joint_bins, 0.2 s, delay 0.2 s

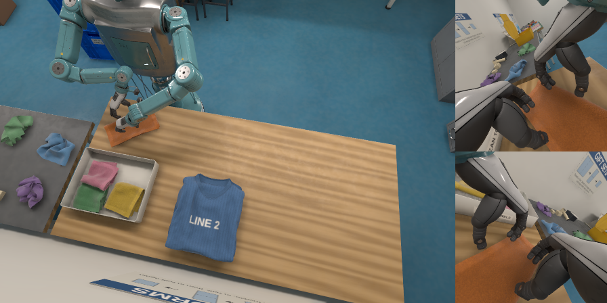R joints 76 9 -95 111 36 -115 141, 420 -14 858, 11 12 -99, 75 -66 0, 51, tips 15 14 124, 21 80 125, 4 80 125. L joints 97 29 -112 91 108 -32 -15, 491 38 857, -16 -7 -99, -40 92 0, 53, tips 15 -13 125, 21 -80 125, 4 -81 125. Torso joints 278. Base. Camera 956 658 1982, -36 -8 -93, -20 98 -1

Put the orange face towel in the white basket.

123 128 124 122 122 134 128 150 128 127 128 128 128 128 128 128 128 121 125 127 123 124 132 128 157 128 129 128 128 127 128 128 128 128 128 128 128 128
